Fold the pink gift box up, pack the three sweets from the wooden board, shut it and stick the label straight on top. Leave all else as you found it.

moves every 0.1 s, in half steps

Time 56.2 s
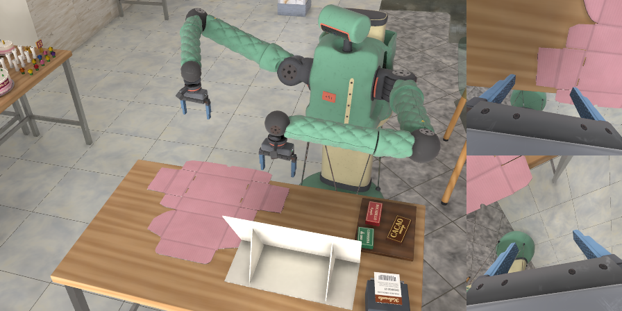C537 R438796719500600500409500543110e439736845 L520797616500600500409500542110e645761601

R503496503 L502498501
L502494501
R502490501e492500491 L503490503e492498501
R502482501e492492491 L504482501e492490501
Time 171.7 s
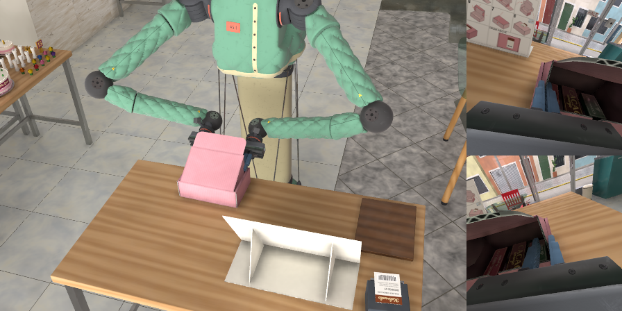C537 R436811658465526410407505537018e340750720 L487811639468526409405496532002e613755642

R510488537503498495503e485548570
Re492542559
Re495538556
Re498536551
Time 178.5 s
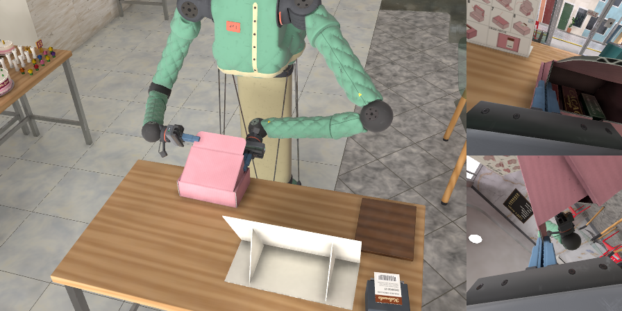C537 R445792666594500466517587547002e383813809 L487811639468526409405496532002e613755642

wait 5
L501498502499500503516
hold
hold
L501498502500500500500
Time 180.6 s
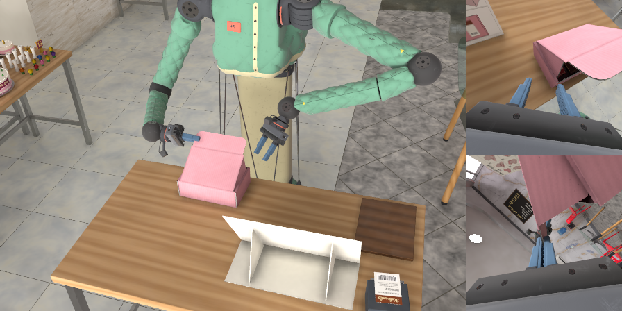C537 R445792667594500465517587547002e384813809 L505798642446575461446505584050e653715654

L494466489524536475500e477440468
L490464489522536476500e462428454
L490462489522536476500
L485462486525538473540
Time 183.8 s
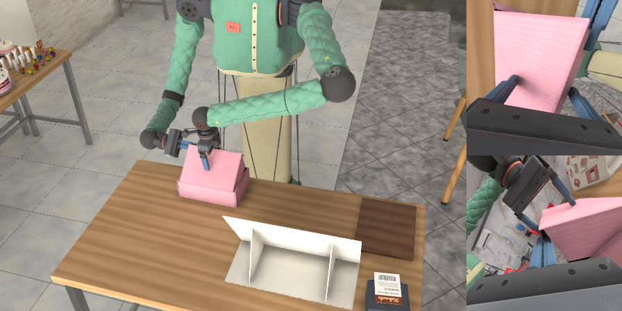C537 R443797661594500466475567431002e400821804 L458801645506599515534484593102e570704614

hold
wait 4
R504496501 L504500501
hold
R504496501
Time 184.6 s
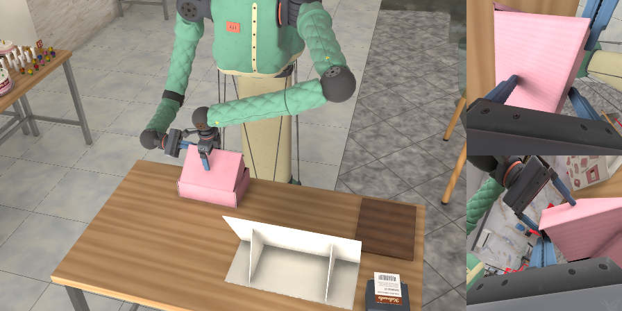C537 R443797661594500466475567431002e400821804 L458801645506599515534484593102e571704614

hold
hold
R504496501498500501510
hold
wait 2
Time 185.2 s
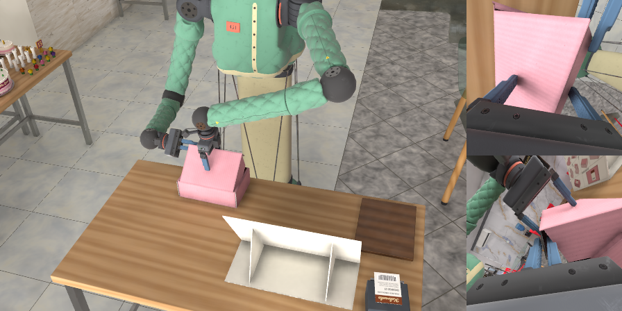C537 R443797661594500466475567430012e401821804 L458801645506599515534484593103e571704614

R487498506
R462498512
R434502509501494508500
R413508497502482525500e408468450
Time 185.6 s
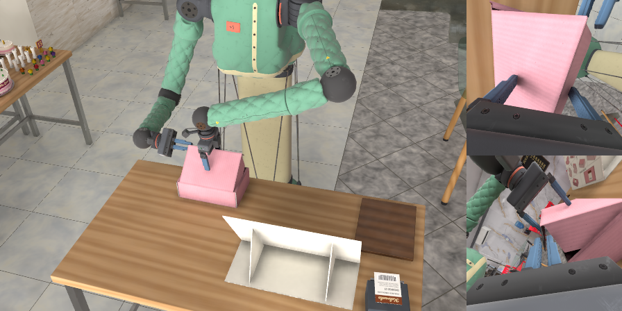C537 R433798663595504469474566429012e396819804 L458801645506599515534484593103e571704614

R410516475500470540500e397464405 L503500501
R432520453501462548500e398458369
R455522441500458552488e404450355
R469524430500458552500e433452345
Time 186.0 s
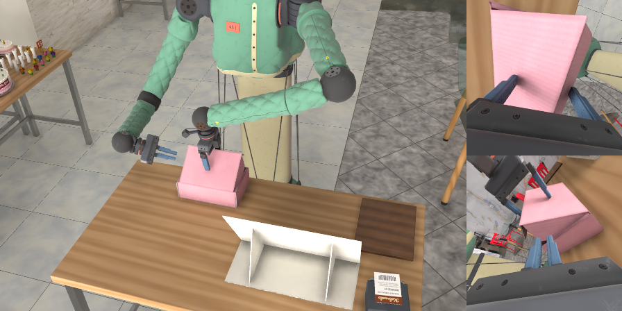C537 R419803652593537496474557422012e374810782 L458801645506599516534483593102e571704614

R483528423500462551500e459454343
R495530415501464548500e473450340
R507534401501464548500e488444334
R525538397500468544500e501442337
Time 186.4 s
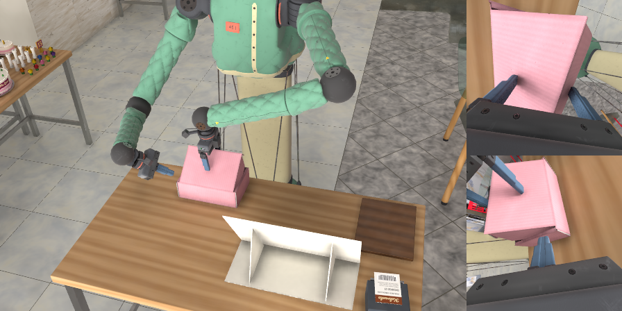C537 R418810636576563517477550417000e368800750 L458801645506599516534483593102e571704614

R552542401499472536500e489424350
R568544425499480528500e482422380
R581542463e507460424
R584536493497498505500 L501500502498500501495
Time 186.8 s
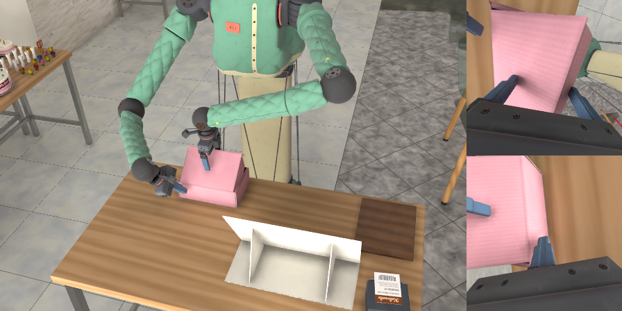C537 R433820619558576528481546413000e366787726 L458801645506599516534483593102e571703614

R563524513 L497502497496500501500
R533508517 L493506492494500502489
R512500511 L492506490494500502500
L495506491494500502494
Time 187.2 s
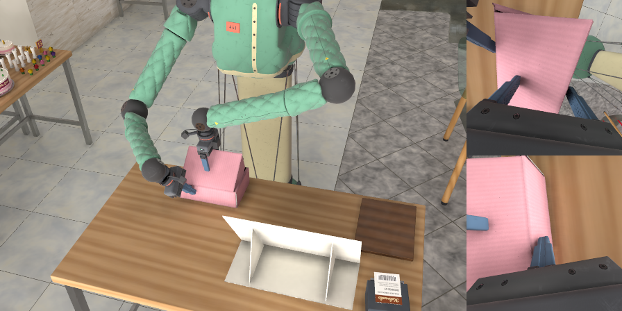C537 R439822621558577527481545413000e369789726 L457803644505599513534486593087e570704614

L497506490492500502500
L498510492489500506500
L499516498482500508500
L504520505476500510500e494502500
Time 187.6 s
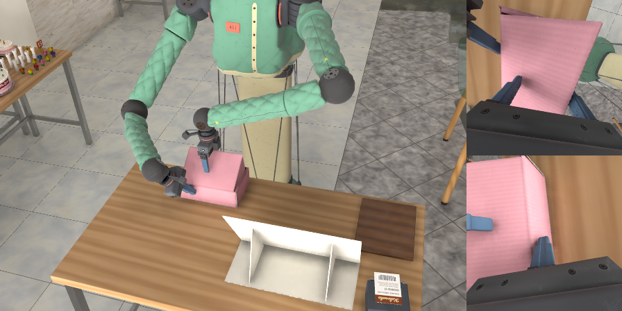C537 R439822621558577527481545413000e369789726 L456806643501600503535496594087e570704614

L505522509472500511500
L504520507471500509500
L504520507477500507500
L506514511489500504523
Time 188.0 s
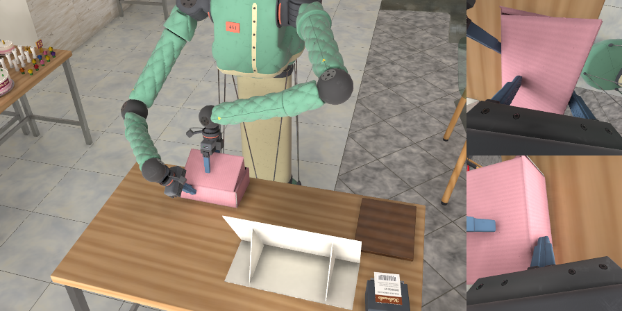C537 R439822621558577527481545413000e369789726 L457810644495599486534515593087e569705614

L510502524511500496500
L514492535530500490500
L510498524523500493500
L506514513510500497500
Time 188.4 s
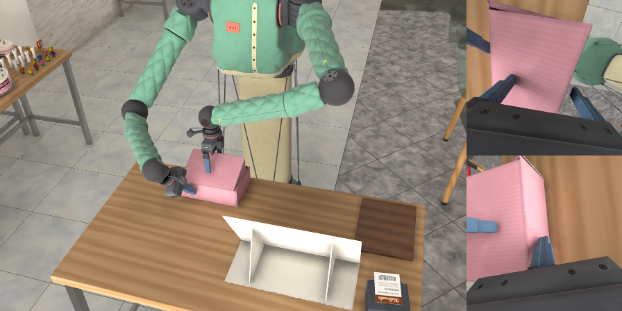C537 R439823621558577527481545413000e369790727 L458809649499600499534502594110e570706614

L505522509e492514501
L504522507
L504518505
L504516505
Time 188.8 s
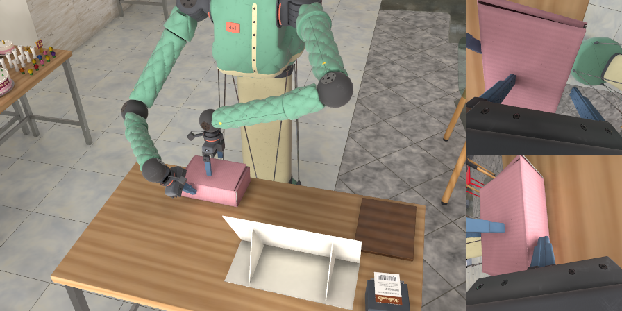C537 R439823621558577527481545413000e369790727 L459813650499600499534501594109e569708614

L504516505
L503514503
L503508503
hold
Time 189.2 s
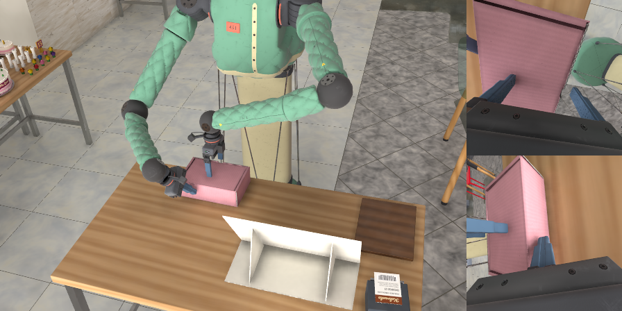C537 R439823621558577527481545413000e369790727 L459815650499600499534502594110e568709615

R501498502
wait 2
R500494500 L503500503
R491474492 L504478505
R483450487500498500500 L509452503502500499460
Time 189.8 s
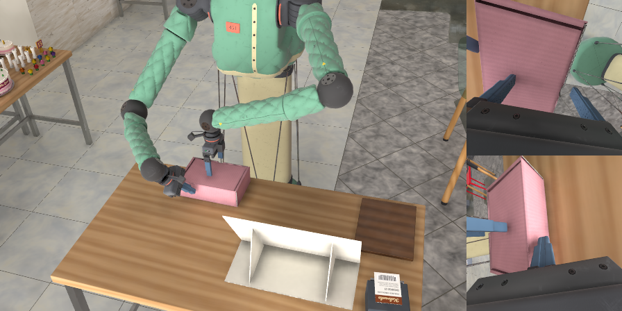C537 R438820620558577527481545413000e369789726 L459813650499600499534501594110e569708615

R484414497495492504500e473456469 L530432484496498501460
R490390516490482508500e448432469 L558430458488498502460
R497396528480466515500e436412464 L580454436482498504460
R503418535471450520500e441406460 L593482423479498507471
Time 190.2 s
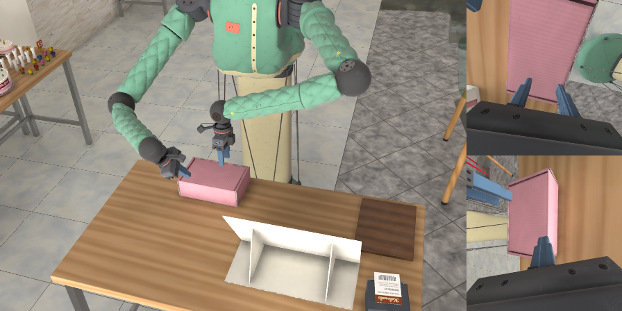C537 R436800623547584528494534406000e358776721 L472802640497599490533511594041e583699616

R507436534466442524500e444398457 L600498413477496507500
R508446531464440526500e458412463 L601498410477496506500
R508450531464440526500e473430469 L599498411477498506500
R507452529466440524500e471422469 L596496414477498506500
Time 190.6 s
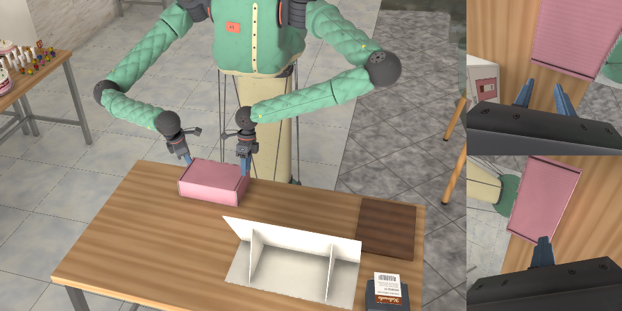C537 R437789630519597518532512406000e348758715 L493802620493596473530528591040e607695622

R507450527468442523500e472424473 L597496416477498506500
R506452525469448521500e481442481 L597496416477498506500
R507464521476460516500e492468488 L598496413477498506500
R504478513487474511500 L595496416477498506500
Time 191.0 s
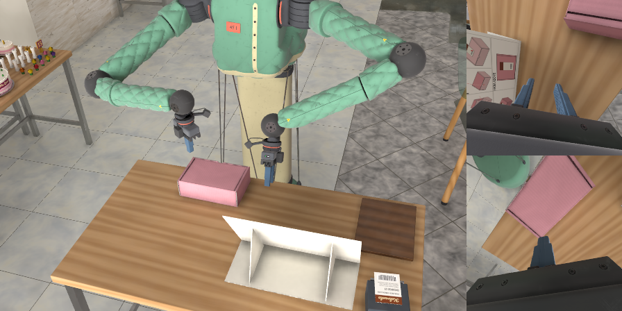C537 R439781634502600503560501420000e342745712 L511801604489591459527542587040e630694634

R500488506493488504500 L594496414477496506500e571506548
R497496503498496501500 L594496414477496506500e569504549
R497498503 L596494414475498506500e563508551
L595494416475498506500e559514550
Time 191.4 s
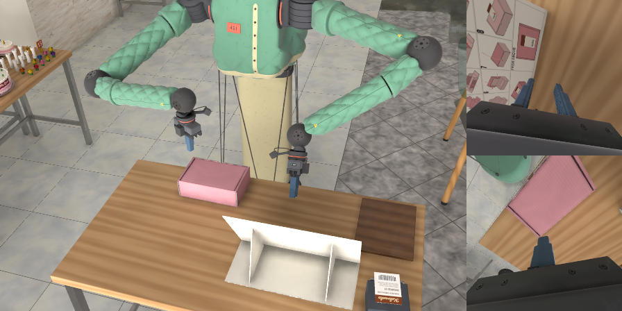C537 R439780634500600500565500424000e342744712 L535801583486580442523559577040e647696646

L595492416477498507500e546512544
L597496418477496507500e540512539
L595492416477496506500
L598492413477498506500
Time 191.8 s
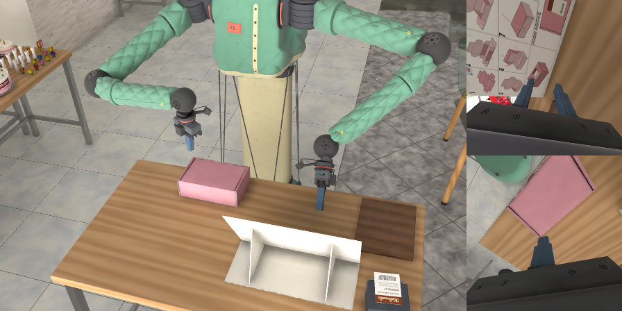C537 R439780634500600500565500424000e342744712 L553801567484571431519571568040e658698657

L594490414477498506500
L597494418475498506500e518516522
R499498503 L597492416475498506500
L595492418477498507500
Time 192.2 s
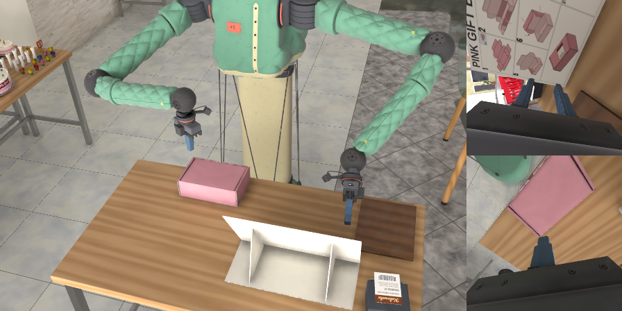C537 R439780634500600500565500424000e342744712 L576799546481555419514583554040e664701664

L597492418477496507500
L597492416477496507500
L592498415477496506500e486540488
L583508414477498506500e476548478
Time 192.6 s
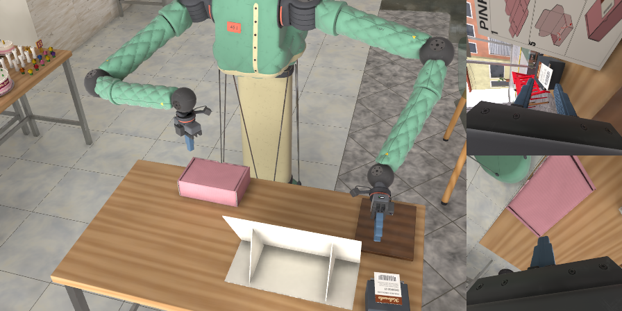C537 R439780634500600500565500424000e342744712 L597799527481540410509591539040e666707667

L548534417482498504500
L511560425490498503500
L484556446
L484540470
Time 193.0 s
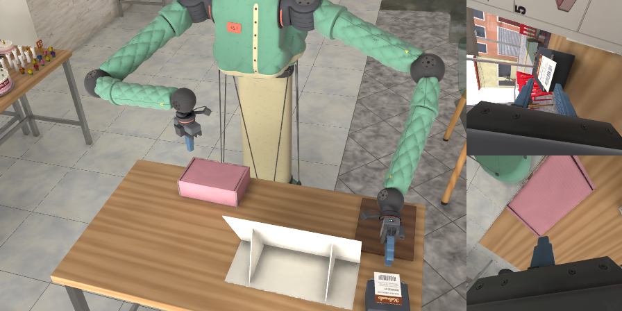C537 R439780634500600500565500424000e342744712 L600811513481535408507594534040e657719660

L486516490
L494500500
hold
hold
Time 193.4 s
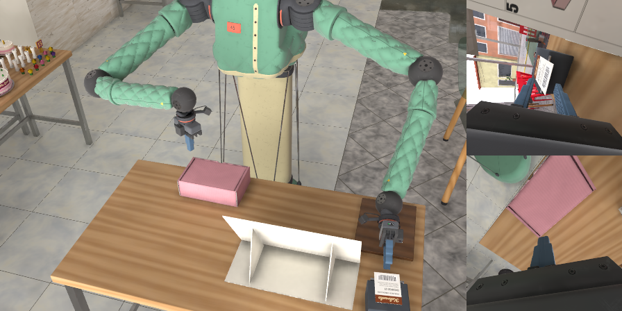C537 R439780634500600500565500424000e342744712 L600812512481534408507594534040e656721658

hold
hold
hold
hold
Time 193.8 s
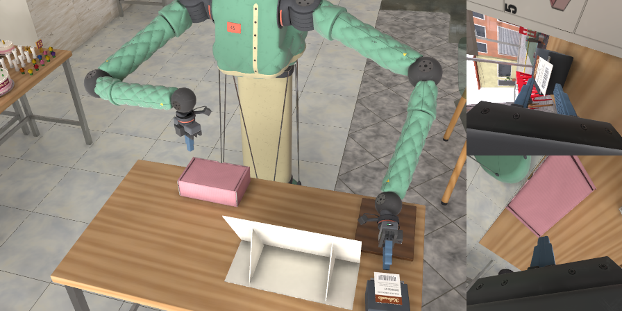C537 R439780634500600500565500424000e342744712 L599812512481534408507594534040e655721658

R497496505 L497492503
R496498506 L495490504
hold
hold
hold
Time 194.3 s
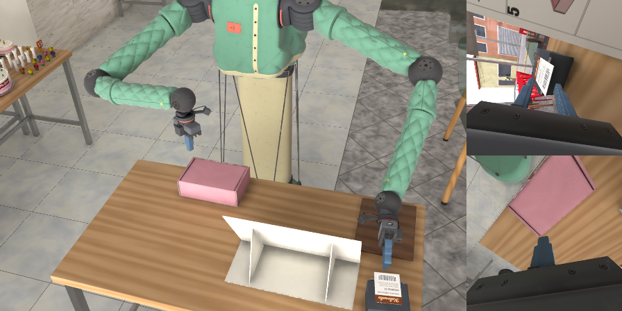C537 R439780635500600500565500424000e341744713 L599812512481534408507594534040e655721658

L496498495
R499496503 L495500485
L492502475500498500500
L493504473500496500500
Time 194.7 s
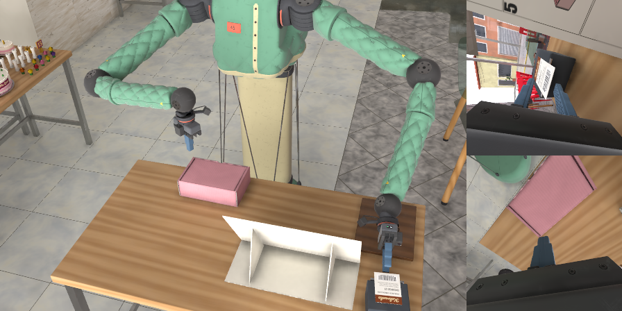C537 R439780634500600500565500424000e341744713 L598812509482534408506594534040e653722656

L493502477
R499498503 L498500486500498500460
hold
hold
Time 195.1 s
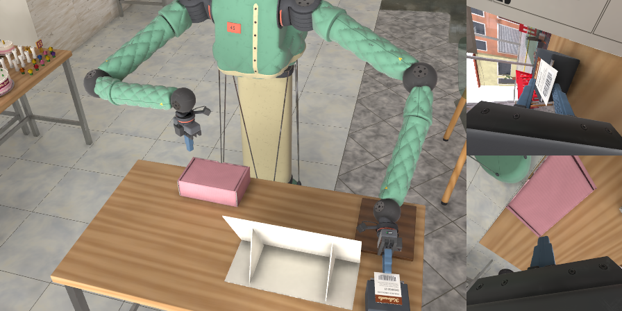C537 R439780634500600500565500424000e341744713 L597814505483535408506594534024e650724654

hold
hold
hold
L497492503
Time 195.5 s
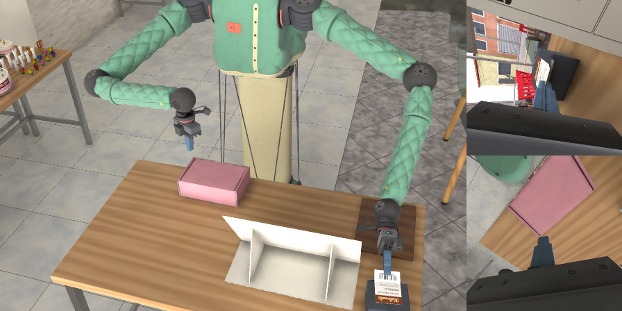C537 R439780634500600500565500424000e341744713 L598814505483535408506594534000e650724654

L497482505
L499466509e495486491
L503428516e513460502
L511390522e530442515
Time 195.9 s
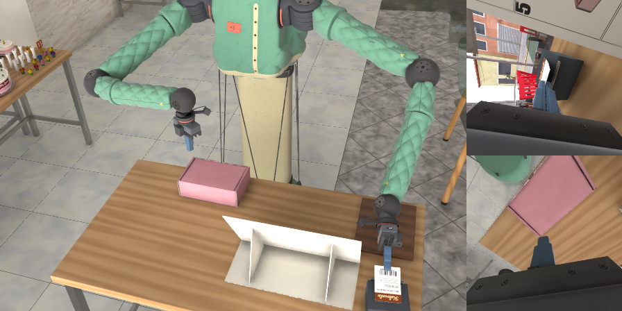C537 R439780634500600500565500424000e341744713 L597809506483535408506594534000e653718655

L521396552e545442534
L528420586
L532454611
L527480622
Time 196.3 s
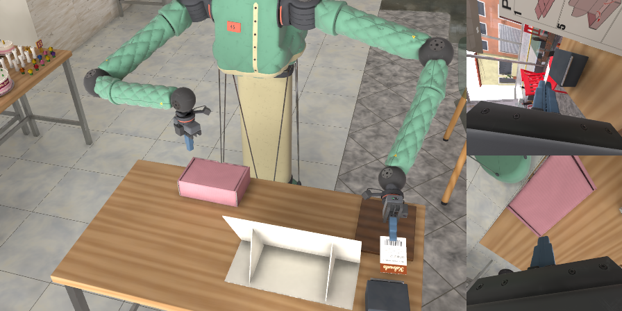C537 R439780635500600500565500424000e341743713 L602791519483535408506594534000e667706669

L513490628
L486492625497502499500
L451496615
L422498601496504501500
